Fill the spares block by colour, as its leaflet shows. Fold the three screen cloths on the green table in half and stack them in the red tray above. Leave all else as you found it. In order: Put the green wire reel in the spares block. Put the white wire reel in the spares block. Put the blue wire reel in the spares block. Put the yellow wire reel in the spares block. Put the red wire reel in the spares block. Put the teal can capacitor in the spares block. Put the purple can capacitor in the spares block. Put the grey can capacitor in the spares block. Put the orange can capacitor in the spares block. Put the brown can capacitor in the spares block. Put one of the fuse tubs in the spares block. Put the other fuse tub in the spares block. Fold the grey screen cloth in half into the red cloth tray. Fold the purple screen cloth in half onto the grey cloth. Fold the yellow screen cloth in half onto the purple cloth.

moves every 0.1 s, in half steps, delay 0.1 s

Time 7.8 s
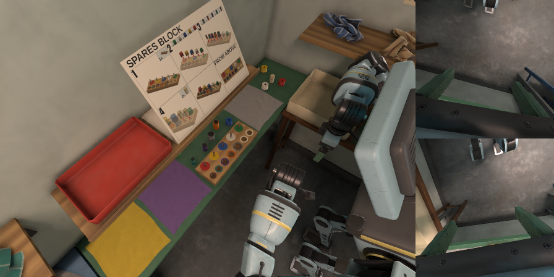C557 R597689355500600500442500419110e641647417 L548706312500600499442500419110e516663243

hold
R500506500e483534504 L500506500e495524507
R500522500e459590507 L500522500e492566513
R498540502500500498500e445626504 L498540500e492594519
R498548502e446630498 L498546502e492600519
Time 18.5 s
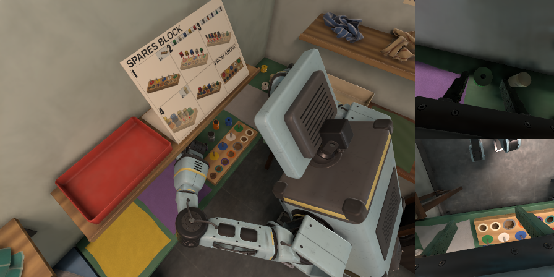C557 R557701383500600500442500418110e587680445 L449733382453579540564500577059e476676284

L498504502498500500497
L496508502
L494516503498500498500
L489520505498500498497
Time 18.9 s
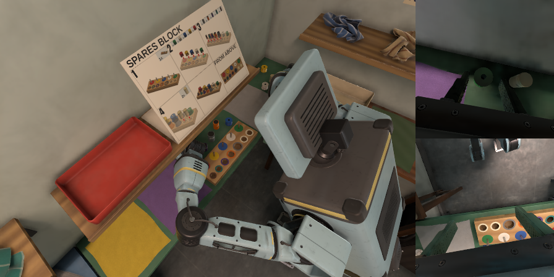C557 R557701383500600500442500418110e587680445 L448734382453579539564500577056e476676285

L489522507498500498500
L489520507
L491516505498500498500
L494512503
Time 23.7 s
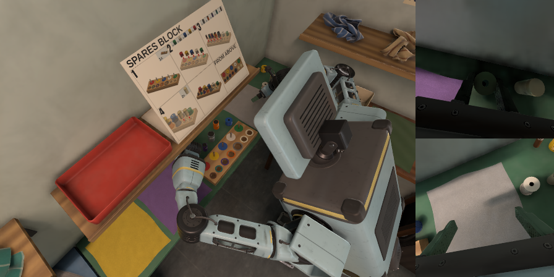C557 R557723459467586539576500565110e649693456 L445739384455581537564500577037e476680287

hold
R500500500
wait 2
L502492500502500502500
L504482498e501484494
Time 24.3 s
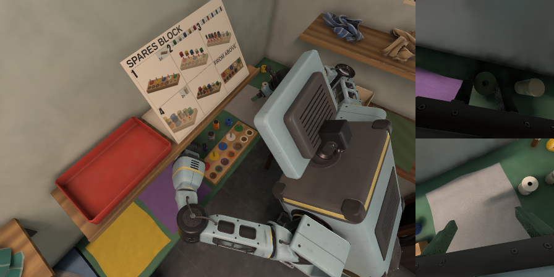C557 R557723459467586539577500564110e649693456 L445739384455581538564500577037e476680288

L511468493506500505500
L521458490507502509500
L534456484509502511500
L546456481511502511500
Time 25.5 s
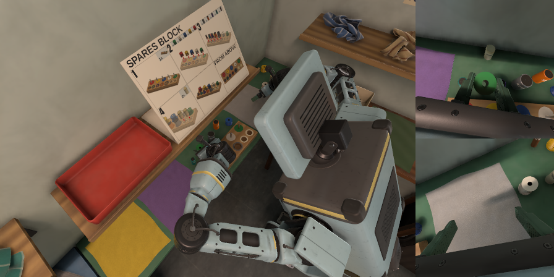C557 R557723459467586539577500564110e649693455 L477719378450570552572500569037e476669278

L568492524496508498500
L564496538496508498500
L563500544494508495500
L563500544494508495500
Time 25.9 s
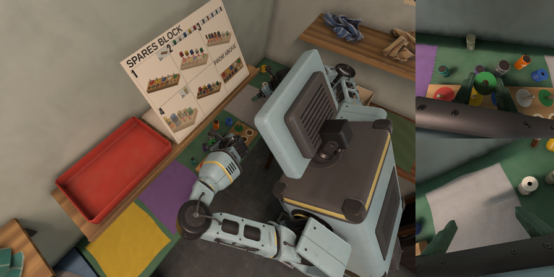C557 R557723460467586539577500564110e649693455 L492717384455572553576500565037e478666287

L563500546494508495500
L563500546494508495500
L563498544494508495500
L561498543496508496500
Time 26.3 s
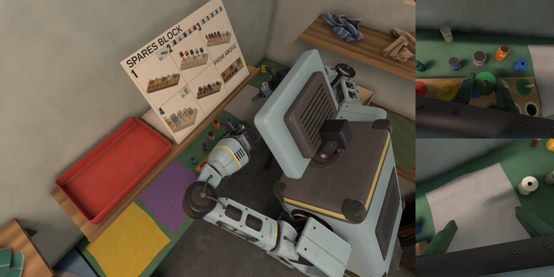C557 R557723460467586539577500564110e649693455 L506717394460576552580500560037e482665301

L555502545496508496500e530496556
L549504546496506498500e532494554
L539506545496504498500
L531508546496504498500
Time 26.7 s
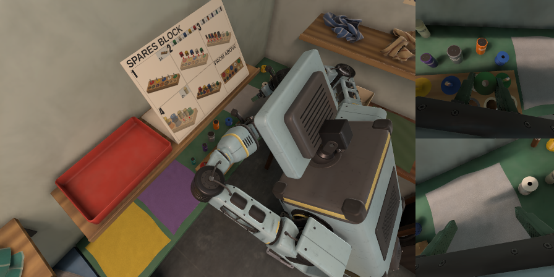C557 R557723459467586539577500564110e649693455 L517718404465578551583500556037e489664313

L527508545496504498500
L525508543496504498500
L522506535498502498500
L515504524
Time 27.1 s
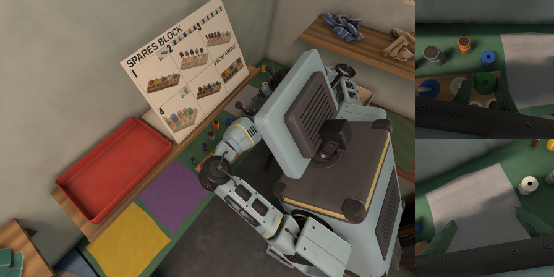C557 R557723460467586539577500564110e649693455 L523720413468581550584500554037e495666323

L507502513
hold
L500500500
hold
L500500500498500500500
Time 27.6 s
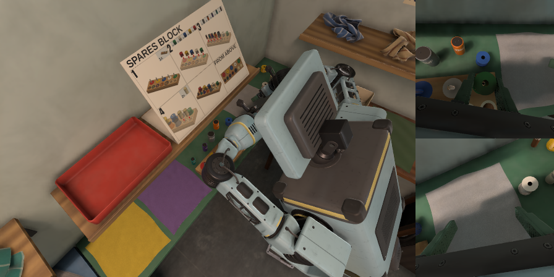C557 R557723459467586539577500564110e649693455 L524720416468581550584500554037e497667326

L500504502
L500508504
L500510502
L500510500
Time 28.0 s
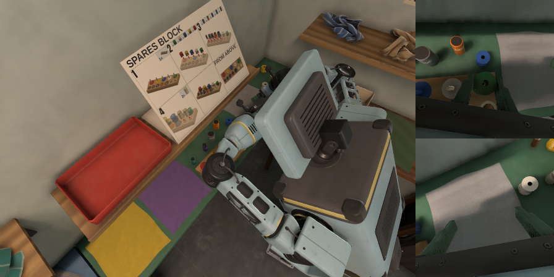C557 R557723460467586539577500564110e649693455 L524721416468581549584500554037e497667326

L500510500
L500510500
L500512500
L500512500
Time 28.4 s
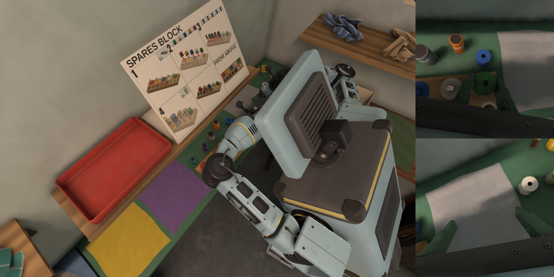C557 R557723460467586539577500564110e649693455 L524724416468581549584500554037e497669327

L500512500
L500512500
L500512500
L500510500
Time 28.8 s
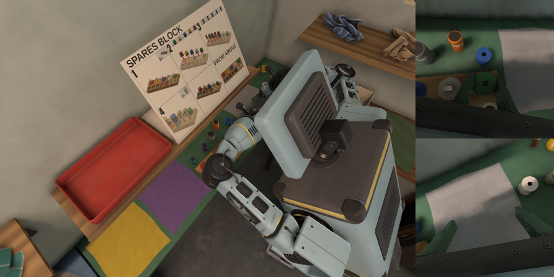C557 R557723460467586539577500564110e649693455 L524726416468581549584500554037e497670327

L500510500
L500510500
L500510500
L500512500
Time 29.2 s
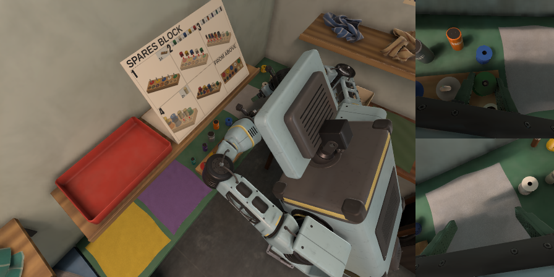C557 R557723460467586539577500564110e649693455 L524729416468581549584500554037e497671327

L500512500
L500512500
L500510500
L500510500
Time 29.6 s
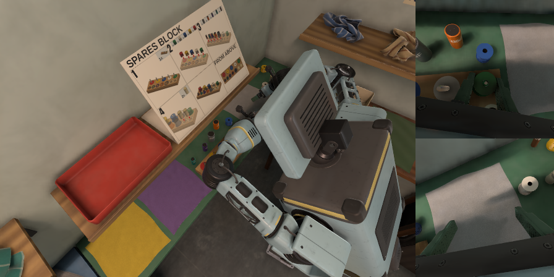C557 R557723460467586539577500564110e649693455 L524731416468581549584500554037e497673327

hold
L500500500
hold
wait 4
R502500504 L500500498500500500512
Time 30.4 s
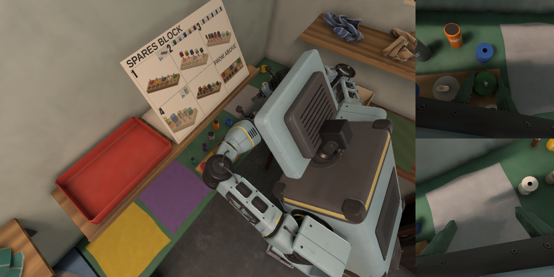C557 R557723459467586539577500564110e649693455 L524732416468581549584500554037e497673327

R503502506500500500495 L500498498
R507504513500502500500 L500490498
R510506517500502500491 L502482496
R512506521 L505470494
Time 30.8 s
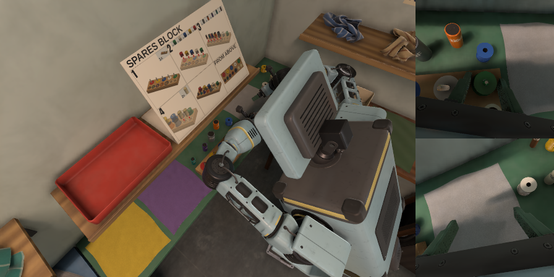C557 R558723461468586540577500563105e650693455 L525731416468581549584500554049e497673327

R513506524500502500495 L503460490
R513508526 L498460480
R513508528502502500494 L488468466500498500500
R513508526502504500500 L472480446500494498500
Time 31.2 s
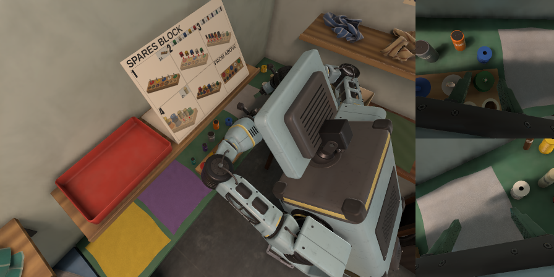C557 R561725466468586540578500563094e654692454 L525723413468581549584500554049e496669325

R511508525500504502495 L458488429498492498500
R511506525 L449494420498490500500
R513506526500502500495 L449496418498490500497e460490427
R513508526 L449498416498490498500e465486421
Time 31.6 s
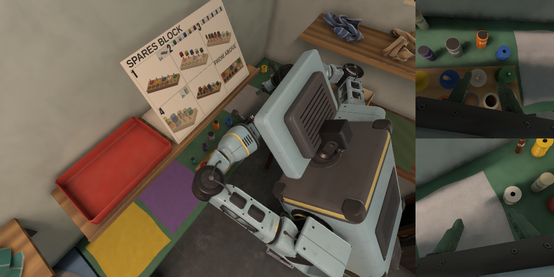C557 R563726472468586541579500561083e657691453 L517720399466581547581500558049e488666313

R513508526502502500494 L449498416498490498500e469490420
R513508526 L449496416498490500500e471500418
R513506526500502500495 L449494418496490500500e475500417
R513508526500504500500 L449498418496490498500e482498413
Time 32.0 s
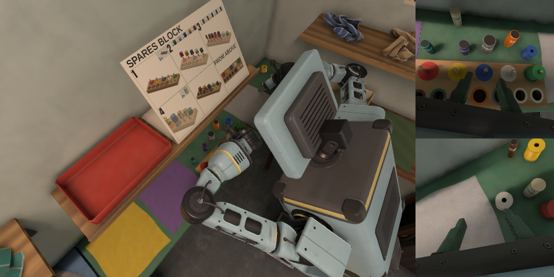C557 R566728478469585542580500560072e660691452 L506719381463582544577500564046e480665295

R513506526500504500495 L449498420498490498500e485502408
R513508526500502500500 L444500423498490500500
R513506526502502502496 L438504428498492500497
R511506523 L431508434496494498500
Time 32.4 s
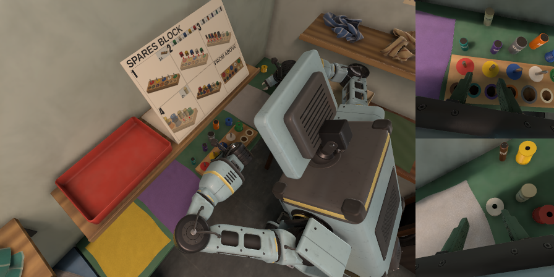C557 R569730483470585542581500558062e662690451 L494718363461583540572500570046e477666275

R510506519500502500500 L429510435496494496496
R507504513 L427510437
R505502509 L427510437498496498500e515516419
L429510437498494498500e519512426
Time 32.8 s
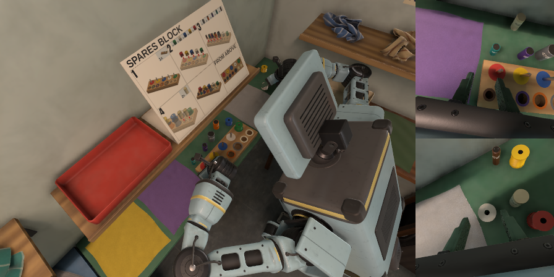C557 R571731487470585543582500557058e664690451 L479720349462584537569500572041e477671255

R502502502500500500497 L428508439498494498500
R500502500500500500497 L427510437496494498500
R500500500 L430510440496494498497
L445508453
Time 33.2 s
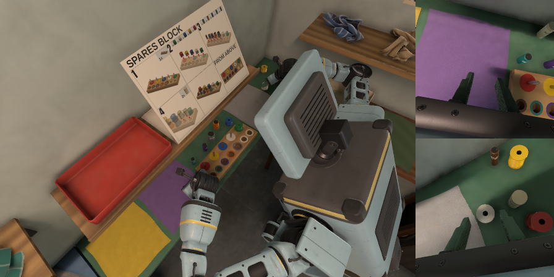C557 R571731488470585543582500557055e664689450 L463723335462586534566500575041e481674239

L461504467
L480502482500498500500
hold
L498500500
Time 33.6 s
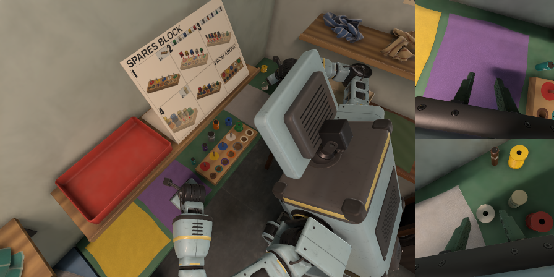C557 R571731488470585543582500557055e664689450 L454724327462587532565500576038e484677232

hold
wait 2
R498504502
R497510506
R495518507
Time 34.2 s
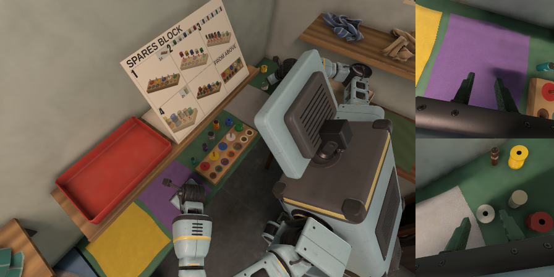C557 R571731488470585543582500557055e664690451 L454724327462587532564500577038e484677232

R495524507500500500497
R495528509
R493526511
R495518507
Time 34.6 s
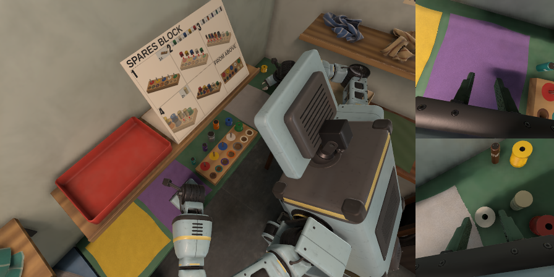C557 R570736490470585543582500557052e663691451 L454724327462587532564500577038e484677232

R497512506
hold
hold
R500500500500500500474
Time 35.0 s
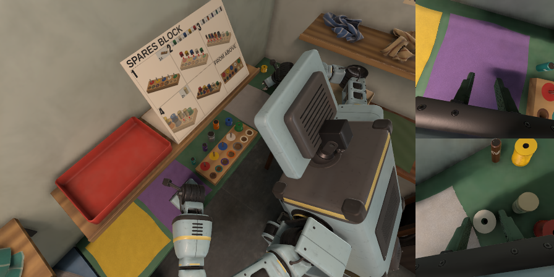C557 R569739491470585543582500557052e662692451 L454724327462587532564500577038e484677232

hold
hold
hold
hold
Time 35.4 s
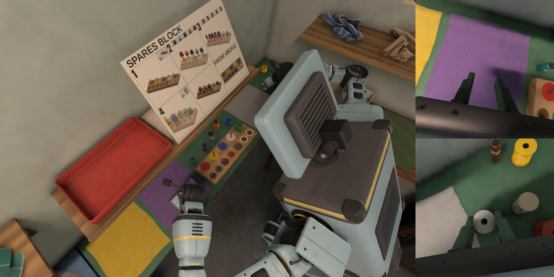C557 R569739491470585543582500557037e662692451 L454724327462587532564500577038e484677232

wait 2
Re498490502
hold
Re500484502
R500502498
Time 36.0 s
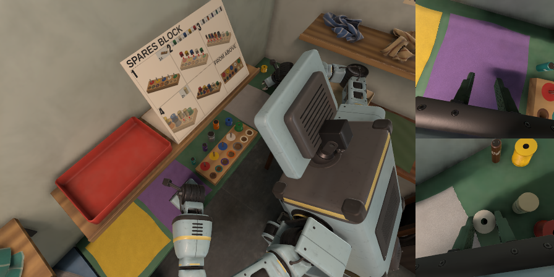C557 R569739491470585543582500557037e662691451 L454724327462587532564500577038e484677232

hold
Re500490502
R500502500
Re500486502
